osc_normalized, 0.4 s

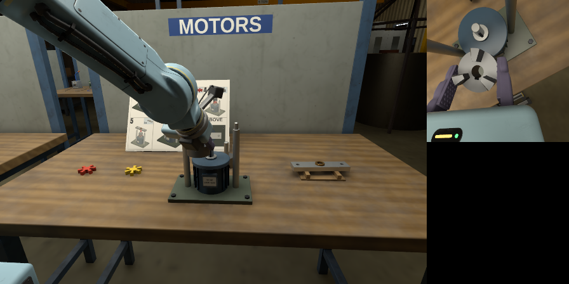R 527 387 168, 26 65 -71, 93 -38 0, 54. Base. Camera 582 -136 364, -8 94 -34, 100 7 -2

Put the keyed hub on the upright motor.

[0.066, 0.182, 0.064, 0.004, -0.014, 0.461, -0.24, 0.000, 0.000, 0.000]
